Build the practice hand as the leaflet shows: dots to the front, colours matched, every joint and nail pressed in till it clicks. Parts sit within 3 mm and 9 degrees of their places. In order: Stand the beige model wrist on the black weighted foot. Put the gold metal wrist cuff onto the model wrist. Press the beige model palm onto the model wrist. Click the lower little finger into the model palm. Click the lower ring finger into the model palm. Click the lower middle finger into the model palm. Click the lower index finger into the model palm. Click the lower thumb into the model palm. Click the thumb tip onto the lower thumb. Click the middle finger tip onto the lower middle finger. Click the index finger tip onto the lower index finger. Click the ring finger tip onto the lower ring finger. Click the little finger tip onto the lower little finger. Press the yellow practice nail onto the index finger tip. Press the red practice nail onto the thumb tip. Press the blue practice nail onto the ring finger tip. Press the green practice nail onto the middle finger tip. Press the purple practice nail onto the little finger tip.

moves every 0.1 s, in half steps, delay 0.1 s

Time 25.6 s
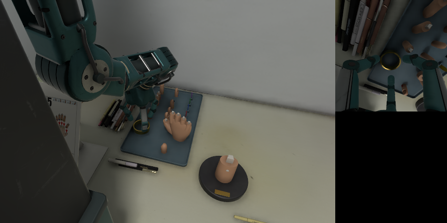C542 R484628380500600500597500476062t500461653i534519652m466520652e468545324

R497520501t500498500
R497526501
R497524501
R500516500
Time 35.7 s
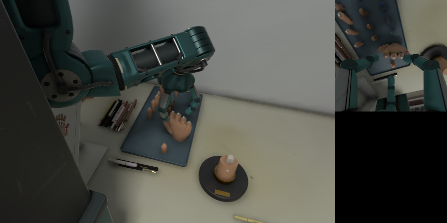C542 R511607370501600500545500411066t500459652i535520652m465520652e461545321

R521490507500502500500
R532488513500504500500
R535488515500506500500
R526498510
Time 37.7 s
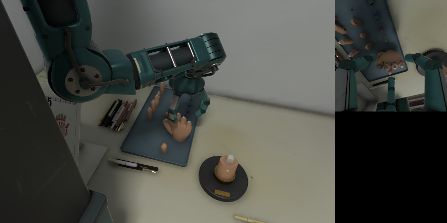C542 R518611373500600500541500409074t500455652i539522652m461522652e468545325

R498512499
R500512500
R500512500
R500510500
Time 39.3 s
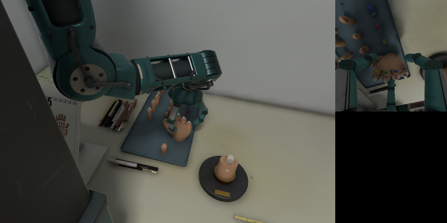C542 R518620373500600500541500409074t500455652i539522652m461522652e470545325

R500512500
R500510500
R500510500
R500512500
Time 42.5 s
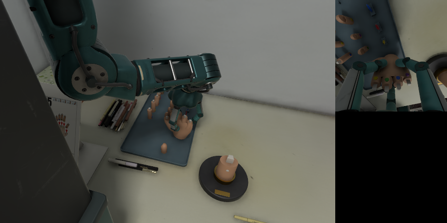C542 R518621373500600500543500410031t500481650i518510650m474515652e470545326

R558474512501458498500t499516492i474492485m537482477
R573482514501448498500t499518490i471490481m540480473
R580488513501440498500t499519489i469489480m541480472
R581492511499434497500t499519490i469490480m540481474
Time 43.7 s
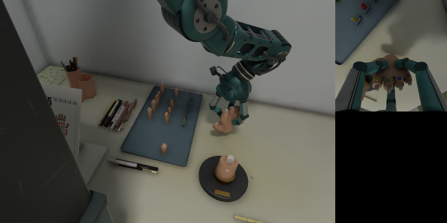C542 R555615375507600506599492510028t500483649i515509649m473516652e515528347

R519500471496434495500t499514493i473495484m541480473
R516498468496434495500t499514493i473495484m541480473
R513498466495434497500t499514492i472496484m542480472
R507496463495432497500t499514492i472496484m542480472
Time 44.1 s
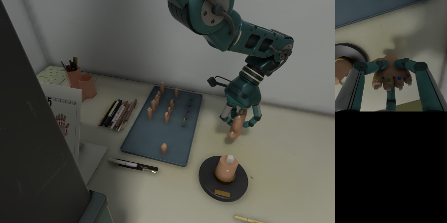C542 R560615369508599508583489555028t500483650i515509649m473516652e516526348

R504494461495434497500t499514493i472496484m542480472
R499488458494434499500t499513493i472497484m542480472
R494482458494434499500t499513493i472497484m542480472
R488476456494432499500t499513493i472497485m542480472
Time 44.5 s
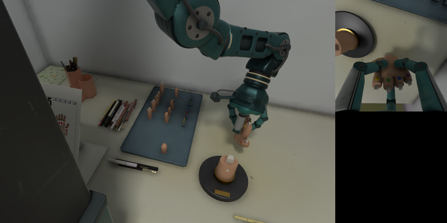C542 R561614360506600508548491587028t500483650i515509649m473516652e510532345

R483472453496432500500t499513494i472498485m542480472
R480466450496434500500t498512494i472498485m542480472
R477464448497434498500t498512494i472498485m542480472
R475460447498432499500t498512493i472499485m542480471
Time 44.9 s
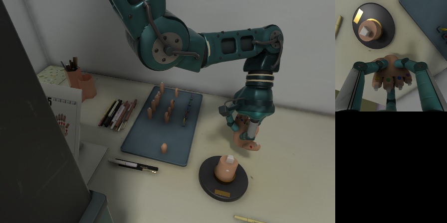C542 R558608351502600507502493600028t500482650i515509649m473516652e497539338

R471456446498432499500t498512493i472499485m542480471
R472456445498436499500t498512494i473499485m542480471
R471458446498440499500t498512494i473499486m542480471
R474462453498448499500t498512494i473499486m542480471
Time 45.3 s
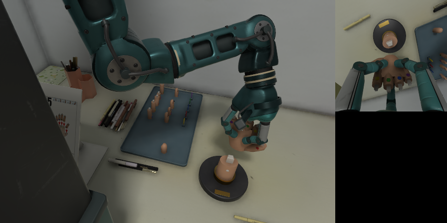C542 R552600339500600506456495589028t500482650i515509649m473516652e482544329

R478468462498460499500t498512494i473499486m542481471
R485482473498472499500t498512494i473499486m543481471
R493498484500484500500t498511494i473499486m543481470
R495506493500492500500t498511494i474499486m543481470
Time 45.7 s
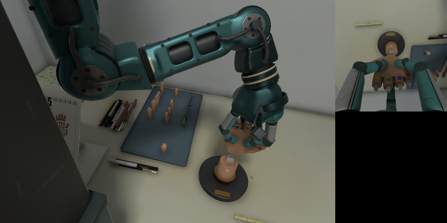C542 R548593331499600505431496572028t500482650i515509649m473516652e472545326

R498508499t498511494i474499486m543481470
Rt498511494i474499486m543481470
R500502500t498511495i474499487m543481471
Rt498511495i474499487m543481470
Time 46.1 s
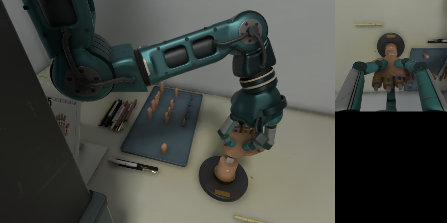C542 R547595330499600505428496569028t500482650i515509649m473516652e471545325

Rt498511495i474499487m543481470
R500500500t498511495i474499487m543481470
Rt498511495i474499487m543481470
Rt498511494i474499487m543481470
R500500500499498502500t498511494i474499487m543481470
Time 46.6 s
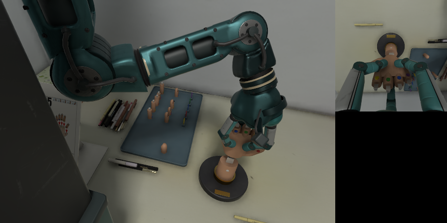C542 R547595330499600505428496570028t500482650i515509649m473516652e471545325

R499502497500496504500t498511494i474499487m543481470
R499504497500492504500t498511495i474499487m543481470
R499504497500492504500t498511495i474499487m543481470
R501504498500494504500t498511495i474499487m543481470
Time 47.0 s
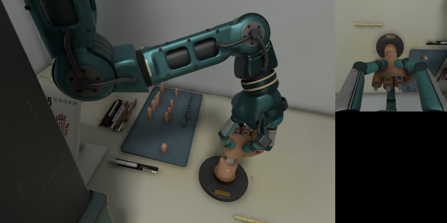C542 R547595330496600504426494567028t500482650i515509649m473516652e472545325

R501508498t498511494i475499487m543481469
R500510500t498511494i475499487m543481469
R498510499t498511494i475499487m543481470
R500510500t498511494i475499487m543481470
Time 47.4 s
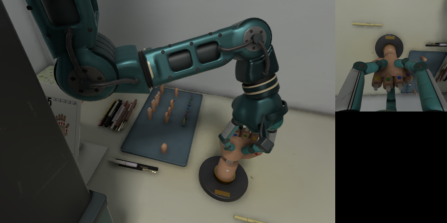C542 R547597329494600504425493565028t500482650i515509649m473516652e472545325

R500510500t498511494i475499487m543481470
R500510500t498511494i475499487m543481470
R500510500t498511494i475499487m543481470
R500512500t498511494i475499487m543481470
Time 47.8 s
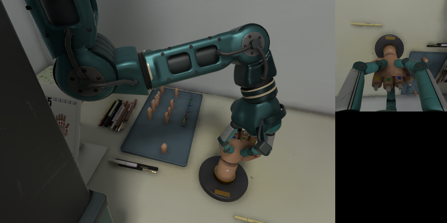C542 R547600329494600504425493565028t500482650i515509649m473516652e472545325

R499512502t498511494i475499487m543481470
R499512502t498511495i475499487m543481470
R500510500t498511495i475499487m543481470
R500510500t498511495i475499487m543481470
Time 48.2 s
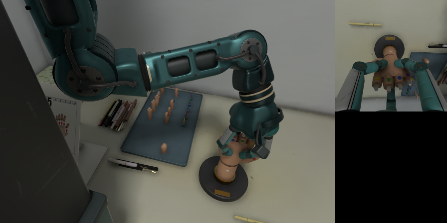C542 R547602329494600504425493565028t500482650i515509649m473516652e472545325

R500512500t498511494i475499487m543481470
R499512502t498511494i475499487m543481470
R497514501t498511494i475499488m543481470
R498520499t498511495i475499488m543481470
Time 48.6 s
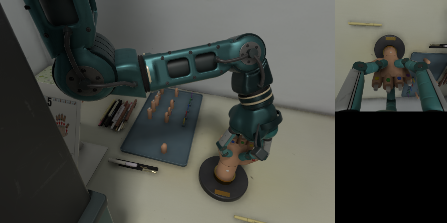C542 R547603329495600504425493566028t500482650i515509649m473516652e472545325

R498524499t498511495i475499489m543481471
R497526501t500520488i475486482m538478477
R497530501
R497532501
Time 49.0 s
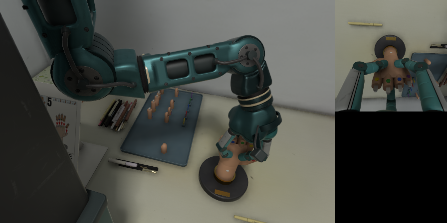C542 R547604329496600505425494565027t500484648i515508648m472516651e472545325

R503500502500500500500
hold
hold
R503502502
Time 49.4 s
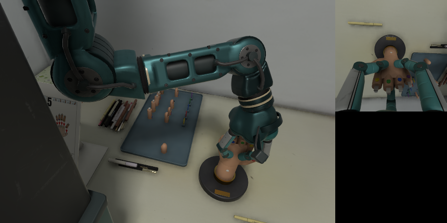C542 R547604329495600505424493565026t500485648i514508648m472516651e472546325

hold
hold
R502500501500500500500
hold
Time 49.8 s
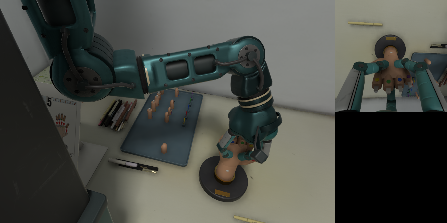C542 R547604329496600505424493565026t500485648i514508648m472516651e472545325

hold
hold
Rt500515492i479488485m534480482
Rt500506497i491495495m516491495
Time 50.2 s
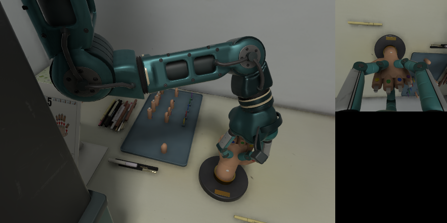C542 R547604329496600506424493565026t500485648i514508648m472516651e471545325

Rt500499500i501500500m500500501
Rm499500500
R502502501t500499500i502501500m499500500
Rt500498500i502501500m499500500
Rt500494501i505503501m497502500
Rt500481503i515509503m491505500
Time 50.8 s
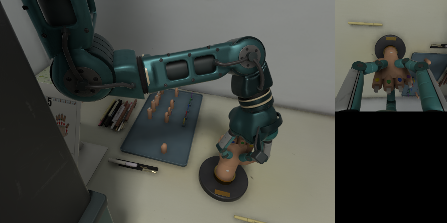C542 R547604329496600506425493565032t500482648i516509649m469518652e471545325

Rt500473503i518510503m489507500
Rt500481502i515509502m493504500
Rt500492501i509505501m498501500
Rt500500501m502499500
